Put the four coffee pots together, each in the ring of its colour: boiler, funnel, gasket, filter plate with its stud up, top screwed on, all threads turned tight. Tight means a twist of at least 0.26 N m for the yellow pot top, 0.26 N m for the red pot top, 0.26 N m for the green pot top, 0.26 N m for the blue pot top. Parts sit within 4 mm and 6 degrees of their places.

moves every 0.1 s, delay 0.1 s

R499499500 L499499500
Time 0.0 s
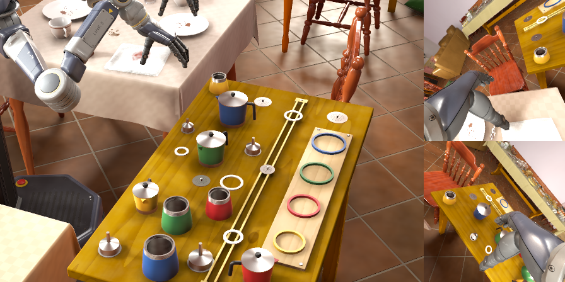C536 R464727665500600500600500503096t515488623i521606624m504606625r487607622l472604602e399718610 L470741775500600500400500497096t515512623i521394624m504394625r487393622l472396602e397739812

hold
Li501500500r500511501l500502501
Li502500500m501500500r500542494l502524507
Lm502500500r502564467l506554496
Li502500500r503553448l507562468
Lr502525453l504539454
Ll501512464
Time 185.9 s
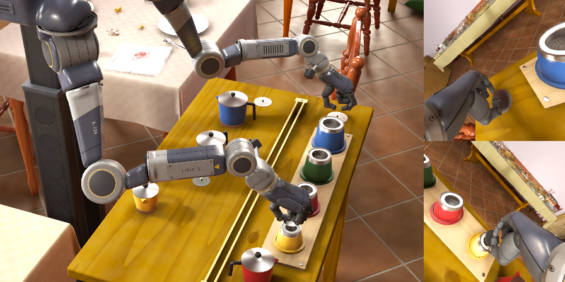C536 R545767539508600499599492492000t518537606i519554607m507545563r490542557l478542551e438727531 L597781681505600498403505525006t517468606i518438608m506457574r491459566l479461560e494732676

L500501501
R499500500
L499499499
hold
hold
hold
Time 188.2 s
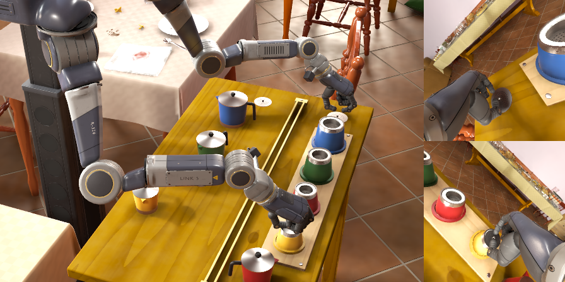C536 R545772539508600505599492492005t518532606i519560608m507543567r490541559l478541553e437727531 L597782682506600499404506526006t517468606i518438608m506457574r491459566l479461560e494731676

R500489501497500505500i500501500m500500505r500501504l501498503
R500487501496500505500i500501500m500500504r500500504l501498503
R500489501497500504500m499500503r500501504l501499503
R499493500r500500502
R499497500499500501500r500500502l500500502
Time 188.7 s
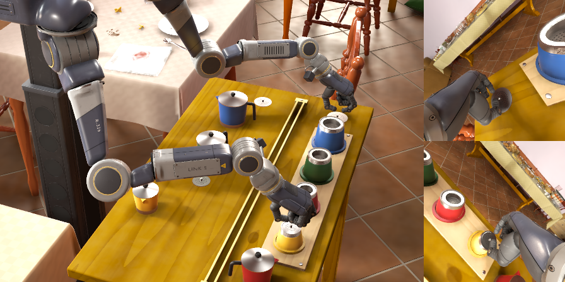C536 R545767539500600500600500493005t518532606i518562608m506543573r490541564l479539557e441724528 L597782682506600499404506526006t517468606i518438608m506457574r491459566l479461560e494731676

Rm500500501
hold
hold
L500506499
L500512499499500500500
L499512499
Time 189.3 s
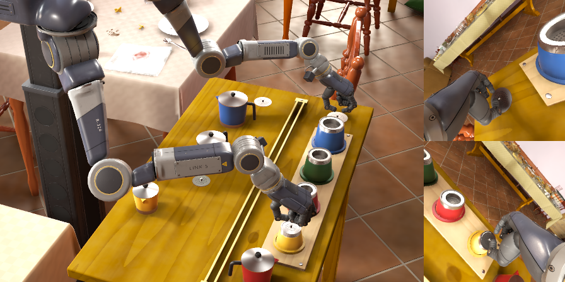C536 R545767539500600500600500493005t518532606i518562608m506543574r490541566l478538559e442724528 L597783681506600499404506526006t517468606i518438608m506457574r491459566l479461560e494731676

L499509500
L499505500
hold
hold
Lt500496500i501505499
Lt500495500
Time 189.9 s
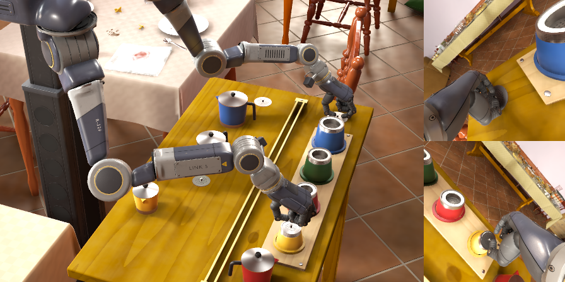C536 R545767539500600500600500493005t518532606i518562608m506543574r490541566l478538559e442724528 L598787681506600498404506526006t517468606i518438608m506457574r491459566l479461560e495731676

Li501505500
Li500505500
Li500505500
Lt500499500i500499500
Lt500501499i500501499
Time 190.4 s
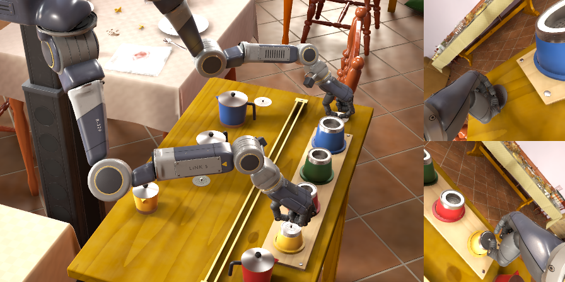C536 R545767539500600500600500493005t518532606i518562608m506543574r490541566l478538559e442724528 L598787681506600498404506526000t517463606i519445608m506456574r491459566l479461560e495731676

Lt501499498i501503498m500500497r500500497l500500498
Ll501500497
Lt501497498i501505498m500500497
Lt500497499m500500497r499500497l501499497
Li500503499m500500497
Lt500496499m500500497r500500497l500500498
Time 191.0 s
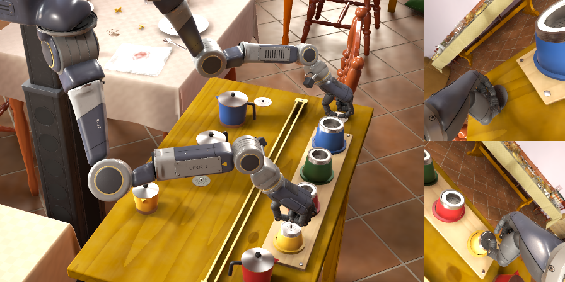C536 R545767539500600500600500493005t518532606i518562608m506543574r490541566l478538559e442724528 L598788681505600498404506526000t518464605i519447607m506456571r490460563l479461556e495731676

L499497500m500500497r500500497l500500498
L499488500i501503499m500500497l500500498
L499475500500501499500i501504498m500500497r500499497l500499498
L498460497500503499500
L496450491500506500500m500499498l500499499
